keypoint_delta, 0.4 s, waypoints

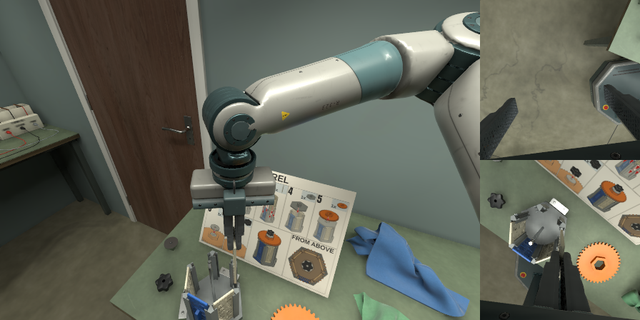R -11 359 256, 0 100 0, 100 0 8, 4. L -544 251 216, 0 100 0, 100 0 8, 128. Base. Camera 624, 0 54 84, 100 0 0

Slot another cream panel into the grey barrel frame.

R500575500504500501495499500 L500500500 B500500500
